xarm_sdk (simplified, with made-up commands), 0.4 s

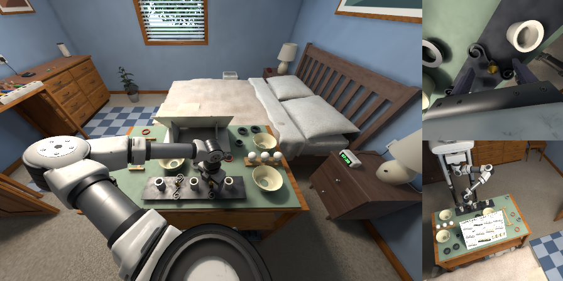R 568 -2 69, 0 1 -100, -64 -77 -1, 83. Base. Head 0 45. Camera 251 0 659, 71 0 -71, 0 -100 0
arm.set_servo_cartesian([568.3, -1.7, 69.3, -179.6, 0.4, -39.7])
arm.set_gripper_position(645)
base.move(0.0, 0.0, 0.0)
head.move(-0.1, 44.9)

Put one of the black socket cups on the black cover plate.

arm.set_servo_cartesian([568.3, -1.8, 89.2, -179.7, 0.4, -39.8])
